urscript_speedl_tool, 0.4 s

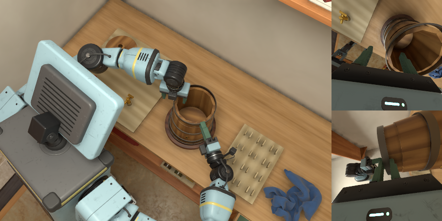R 153 1165 397, -30 0 95, 0 100 0, 18. L 38 1147 512, 1 100 0, 97 -1 -25, 75. Base. Camera 2292, 0 93 37, 100 0 0

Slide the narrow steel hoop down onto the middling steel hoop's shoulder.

speedl(in_tool([-0.002, 0.043, -0.001, 0.00, 0.00, 0.00]), a=5) # right
rq_move(255) # right
speedl(in_tool([0.057, -0.075, -0.035, 0.03, 0.10, 0.46]), a=5) # left
rq_move(81) # left
set_base([0.000, 0.000, 0.000])
